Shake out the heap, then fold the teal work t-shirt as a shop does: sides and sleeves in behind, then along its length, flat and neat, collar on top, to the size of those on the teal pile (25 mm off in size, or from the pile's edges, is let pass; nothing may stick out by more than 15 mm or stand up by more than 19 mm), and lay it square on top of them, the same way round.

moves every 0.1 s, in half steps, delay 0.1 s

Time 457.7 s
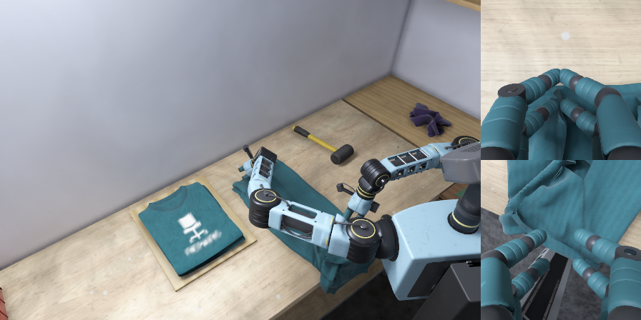C545 R581759431478596485556525579027t519478631i519522631m481521631r481479631e668707456 L495780515468582548583500555000t519504631i519495632m481492631r481506630e509713414

L501510511
L502510508
L503508505
hold
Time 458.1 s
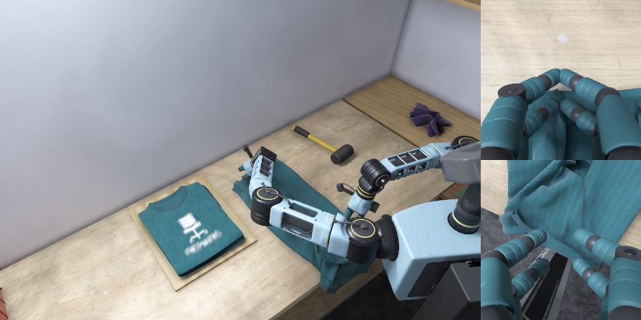C545 R581759431478596485556525579027t519478631i519522631m481521631r481479631e668707456 L495782517468582548583500555000t519504631i519495632m481492631r481506630e510714417

hold
L502498499
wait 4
Lt500478487i500534477m500530481r500472482
hold
L503500497t500478486i500534475m500531480r500471481
Lt500484490i500527482m500524486r500478487
L503502497t500496496i500510493m500510495r500492496
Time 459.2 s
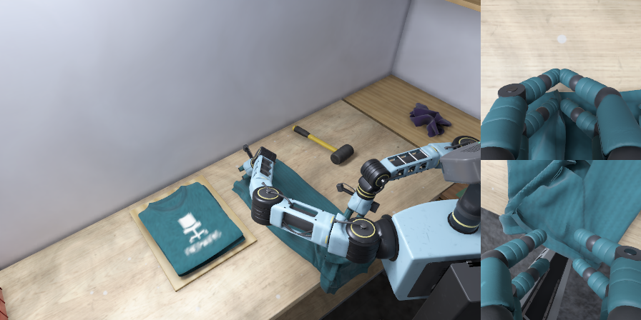C545 R581759431478596485556525579027t519478631i519522631m481521631r481479631e668707456 L495782518468582548583500555000t519504631i519494632m481492631r481506630e511714418

L504502498t500505500i500497499m500499500r500502501
L504502498t500507500i500493499m500496500r500506501
L504500498498498501500m500496500r500507501
hold
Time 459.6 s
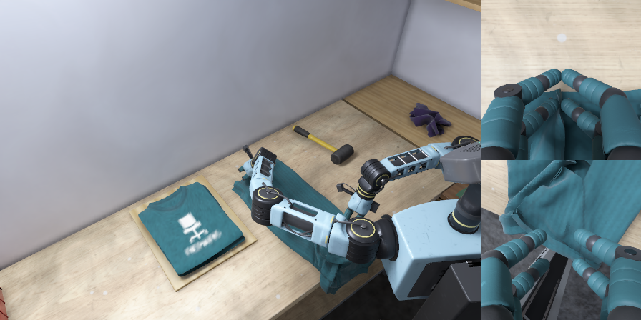C545 R581759431478596485556525579027t519478631i519522631m481521631r481479631e668707456 L495783518468582548583500555000t519508631i519492631m481490631r481508630e511715418

L504498498t500502500r500502500
Lt500503500i500497500m500497500r500502500
hold
L504496498t500504500i500495500m500496500r500504500
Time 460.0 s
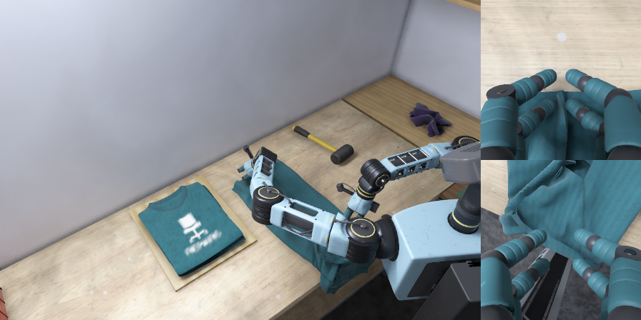C545 R581759431478596485556525579027t519478631i519522631m481521631r481479631e668707456 L495783518468582547583501556009t519513631i519488631m481487631r481513631e511715418

L504496500
L506496499t500505500i500495500m500495500r500505500
L507496501
L507494501t500503500i500497500
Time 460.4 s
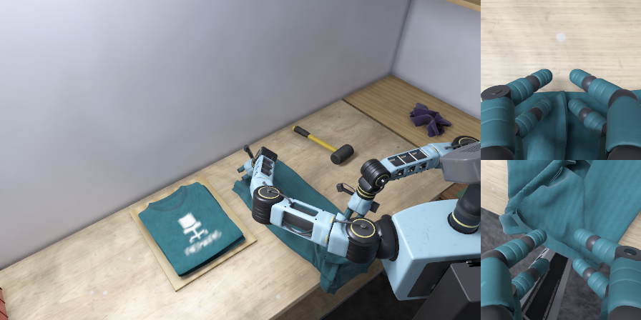C545 R581759431478596485556525579027t519478631i519522631m481521631r481479631e668707456 L495783518468582547583501556018t519517631i519483631m481483631r481517631e511715419

L510494502
L512492503t500501500m500499500r500501500
L516490506i500499500r500501500
L516486506t500501500i500499500m500499500r500501500
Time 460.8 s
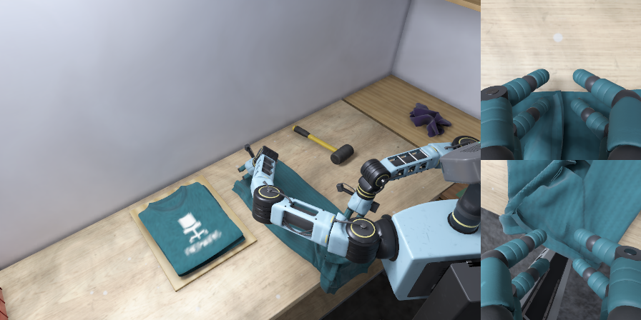C545 R581759431478596485556525579027t519478631i519522631m481521631r481479631e668707456 L497782519468582547583500556023t519520631i519480631m481480631r481520631e512715419

L515482504r500501500
L511478499t500501500i500499500m500499500r500501500
L510470493
L509462487t500501500i500499500m500499500r500501500
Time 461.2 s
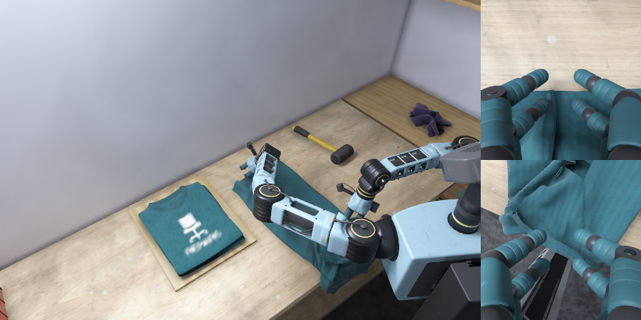C545 R581759431478596485556525579027t519478631i519522631m481521631r481479631e668707456 L499780520468582547583500556025t519521631i519479631m481479631r481521631e512714420

L511460482
L512462477
L512470474497500497500
L513478472493500494500i500499500m500499500r500501500
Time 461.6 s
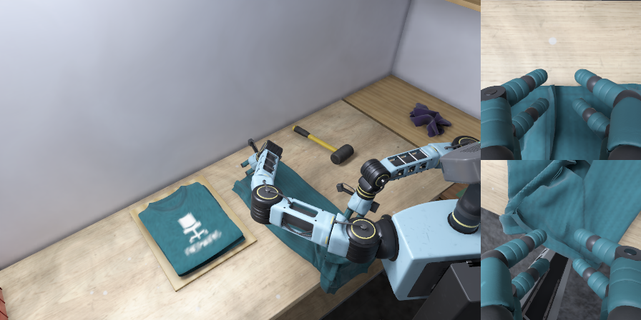C545 R581759431478596485556525579027t519478631i519522631m481521631r481479631e668707456 L500774517468582547583501556027t519522631i519478631m481478631r481522631e510712417

L515482471490500492500
L517486466487500491500
L520488462485500491500
L522488457485500491500
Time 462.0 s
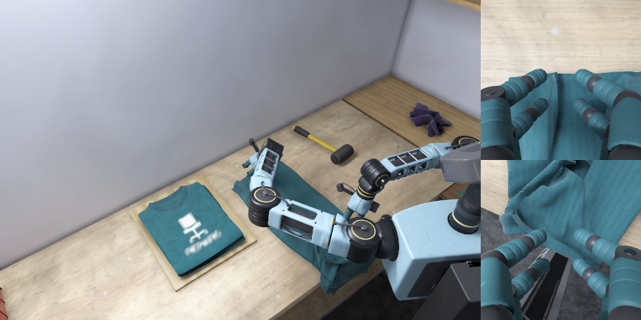C545 R581759431478596485556525579027t519478631i519522631m481521631r481479631e668707456 L502771512471585543583500556028t519522631i519478631m481478631r481522631e508711414

L524488452487500491500
L527488448487500491500t500501500
L527490444487500491500
L530490440485500491500
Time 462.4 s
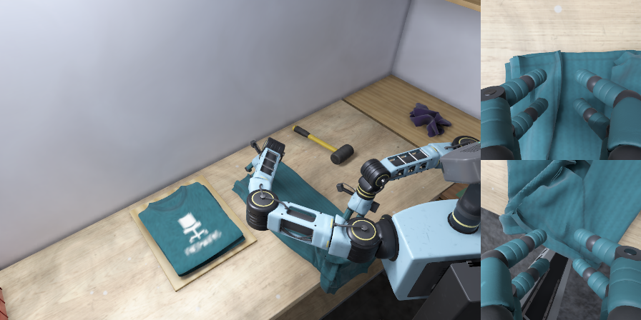C545 R581759431478596485556525579027t519478631i519522631m481521631r481479631e668707456 L506770505475590536583500556028t519522631i519478631m481478631r481522631e506710410

L531492437485500491500
L533492432487500491500
L536492429487500491500
L536494424487500491500
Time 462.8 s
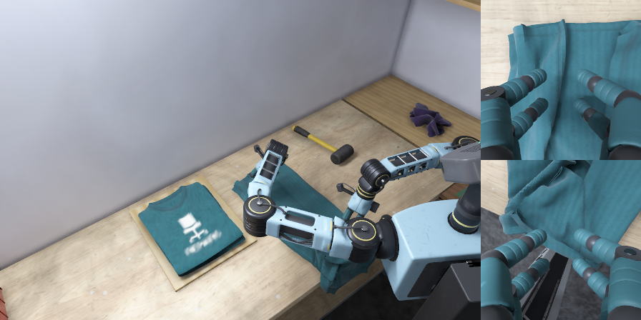C545 R581759431478596485556525579027t519478631i519522631m481521631r481479631e668707456 L510769495479593530583501556029t519523631i519478631m481478631r481522631e504709404

L536494426487500491500
L536496429487500491500
L532498435488500492500
L528498441489500494500
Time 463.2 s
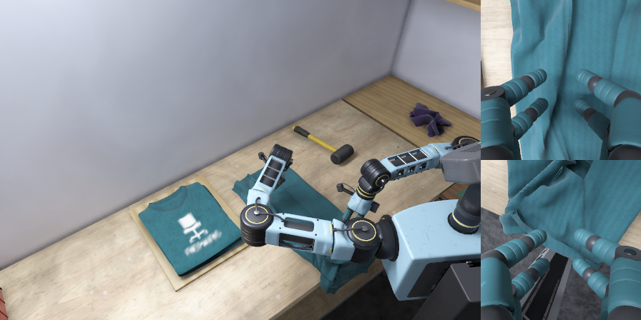C545 R581759431478596485556525579027t519478631i519522631m481521631r481479631e668707456 L516768483484596523583500556029t519523631i519478631m481478631r481522631e502710396

L524498452491500495500
L519498460494500496500
L515498471
L511498480497500497500
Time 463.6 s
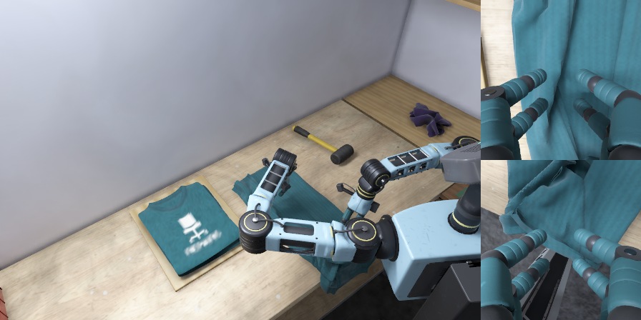C545 R581759431478596485556525579027t519478631i519522631m481521631r481479631e668707456 L520768474487597519583501556029t519523631i519478631m481478631r481522631e502710391

L508498488
hold
L503500497
hold
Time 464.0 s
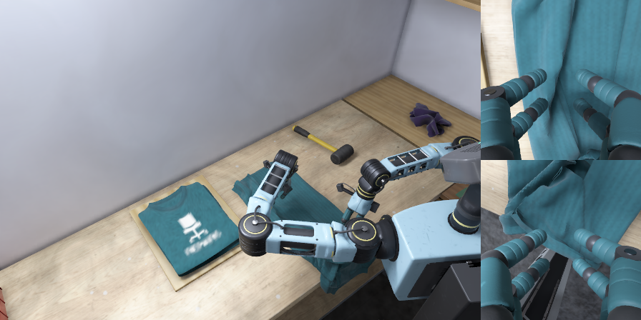C545 R581759431478596485556525579027t519478631i519522631m481521631r481479631e668707456 L521768471488598517583500556029t519523631i519478631m481478631r481522631e501710390

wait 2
L505498497498498501500t500501500i500498500m500499500r500502500
L510498498497498499500t500504500i500496500m500496500r500504500
L517502494494494496500
L524506491491492495500t500505500i500495500m500494500r500505500
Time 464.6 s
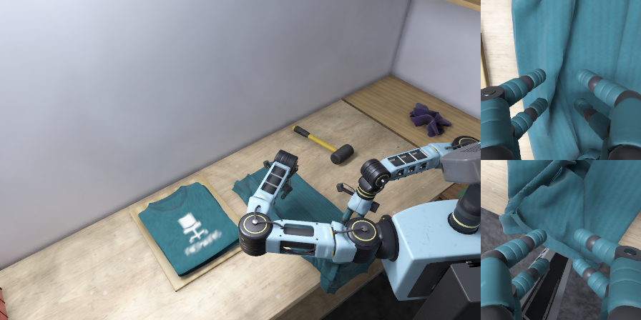C545 R581759431478596485556525579027t519478631i519522631m481521631r481479631e668707456 L521768471488598516583501556032t519524631i519476631m481477631r481524631e501710390

L528510489490490493500m500496500
L531514490489488494500t500505500i500495500m500495500r500505500
L529518491489488494500i500496500r500504500
L528520489488488492500t500505500i500494500m500495500r500506500
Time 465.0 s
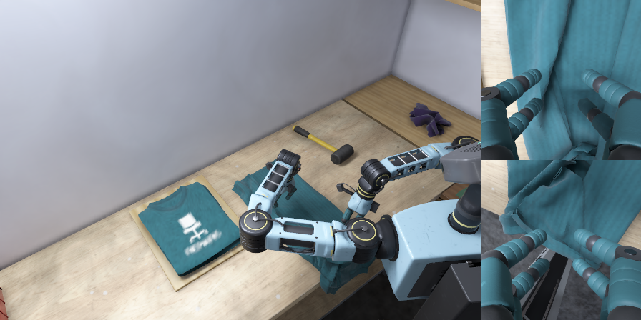C545 R581759431478596485556525579027t519478631i519522631m481521631r481479631e668707456 L525770470490599511580501560041t519529631i519471631m481471631r481529631e502710393

L525524488488490492500m500496500
L524526489490488492500t500505500i500494500m500494500r500506500
L521528488490488492500i500496500r500504500
L519530489490488493500
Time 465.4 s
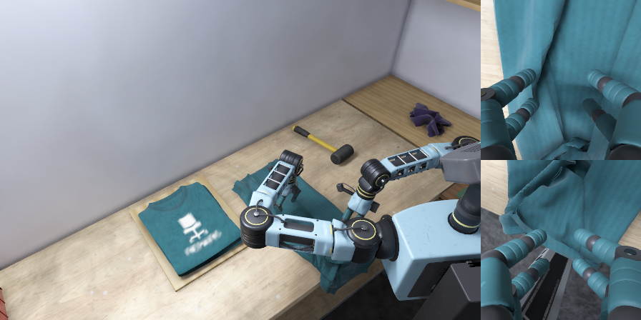C545 R581759431478596485556525579027t519478631i519522631m481521631r481479631e668707456 L529774468494600503576503565052t519534631i519466631m481466631r481534631e502710397

L517532488491492495500
L517536488
L514542487
Re497500499 L512542488e501500506
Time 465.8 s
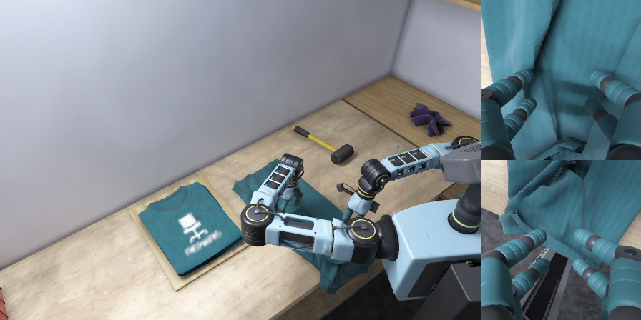C545 R581759431478596485556525579027t519478631i519522631m481521631r481479631e668707456 L532779467497600497572504569057t519537631i519464631m481464631r481536631e503712399

L509536491
L506526493
L505514496
hold
